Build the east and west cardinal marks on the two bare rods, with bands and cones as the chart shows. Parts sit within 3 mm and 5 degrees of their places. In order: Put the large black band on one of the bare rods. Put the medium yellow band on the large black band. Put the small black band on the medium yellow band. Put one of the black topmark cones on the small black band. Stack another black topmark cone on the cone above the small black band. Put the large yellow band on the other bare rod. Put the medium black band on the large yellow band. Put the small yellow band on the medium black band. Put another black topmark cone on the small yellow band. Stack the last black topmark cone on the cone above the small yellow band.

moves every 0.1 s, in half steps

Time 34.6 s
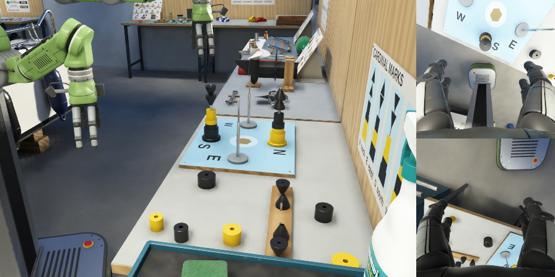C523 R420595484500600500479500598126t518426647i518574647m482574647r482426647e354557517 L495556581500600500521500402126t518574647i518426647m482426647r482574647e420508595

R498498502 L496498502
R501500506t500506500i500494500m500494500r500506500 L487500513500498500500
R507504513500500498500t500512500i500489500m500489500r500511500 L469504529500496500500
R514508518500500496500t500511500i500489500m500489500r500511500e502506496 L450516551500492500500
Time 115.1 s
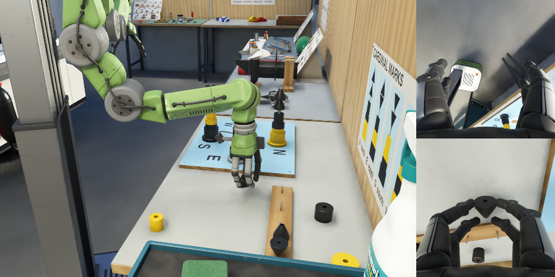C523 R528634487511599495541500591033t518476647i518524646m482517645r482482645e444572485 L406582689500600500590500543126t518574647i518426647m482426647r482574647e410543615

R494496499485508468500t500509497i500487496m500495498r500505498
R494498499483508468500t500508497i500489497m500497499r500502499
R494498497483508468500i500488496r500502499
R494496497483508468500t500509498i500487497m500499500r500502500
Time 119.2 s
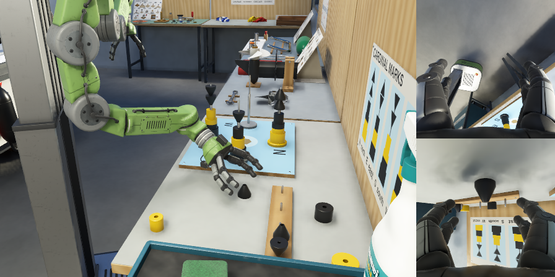C523 R525632487567553448561500579106t518440647i518562647m482562647r482439647e422575478 L406582689500600500590500543126t518574647i518426647m482426647r482574647e410543615

R498492498505494507500t500504500i500489500m500490500r500511500
R498496498505492509500t500505500i500488500m500489500r500512499
R498498496507492509500t500507500i500488497m500488498r500513495
R500498498507492509500t500508500i500488493m500489495r500513491
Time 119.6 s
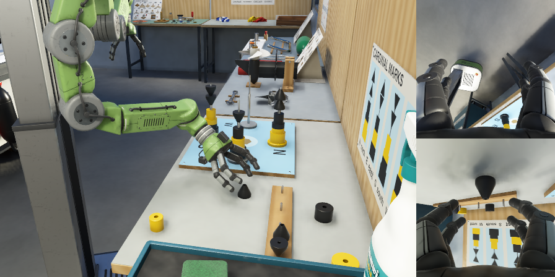C523 R525631487566560455556500583083t518447647i518546646m482547647r482456645e419575477 L406582689500600500590500543126t518574647i518426647m482426647r482574647e410543615

R498500498507492511500t500508500i500487486m500488488r500508491
R498500498507494511500t500508497i500495493m500495493r500504493
R498500496507494509500t500509493i500497493m500496493r500503493
R498500496507492509500t500509490i500499497m500497495
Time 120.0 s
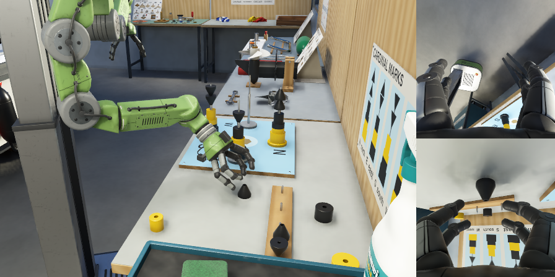C523 R524631487563567461552500586060t518459643i518535635m482536637r482465634e417574477 L406582689500600500590500543126t518574647i518426647m482426647r482574647e410543615

R498500498507492511500i500498497m500497495
R498500498507492513500t500504494
R498498498507492513500t500503495
R498498498507490513500t500503500i500497499m500496499r500504500
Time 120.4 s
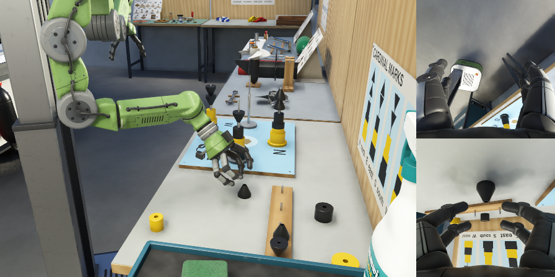C523 R524631487560573468547500588052t518465635i518533632m482533632r482467632e416574478 L406582689500600500590500543126t518574647i518426647m482426647r482574647e410543615

R498500498509490513500t500498503i500500499m500501500r500500501
R500498496508490515500t500500498i500501500m500501500
R500498496508490519500
R498498496510488523500t500502497r500499500
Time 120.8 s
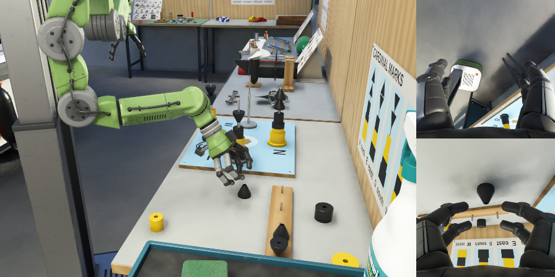C523 R524631487552582478539500592050t518466633i518533632m482533632r482467632e417573481 L406582689500600500590500543126t518574647i518426647m482426647r482574647e410543615

R498498498509484525500
R498498498509482527500
R498498498509482529500
R498498498509482529500
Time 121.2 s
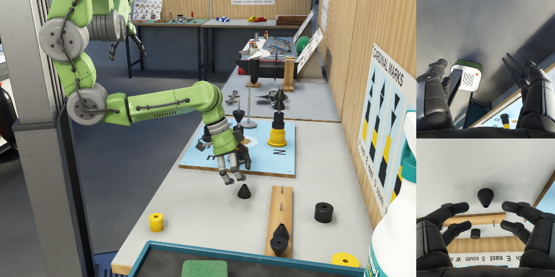C523 R523631487537592489527500596050t518467632i518533632m482533632r482467632e424573484 L406582689500600500590500543126t518574647i518426647m482426647r482574647e410543615

R498500498507484529500
R500500496505484529500
R500498496505484529500
R498498498505482529500
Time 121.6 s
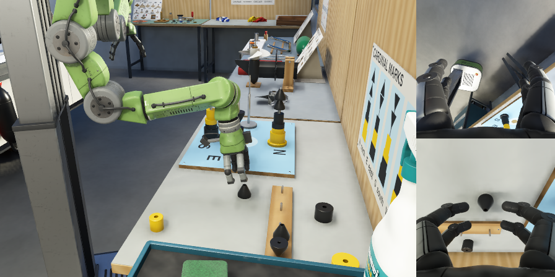C523 R522631487517598497515500599050t518467632i518533632m482533632r482467632e435573485 L406582689500600500590500543126t518574647i518426647m482426647r482574647e410543615

R498498500503482528500
R498498500502484522500
R498498498502486514500
R498500498501490508500
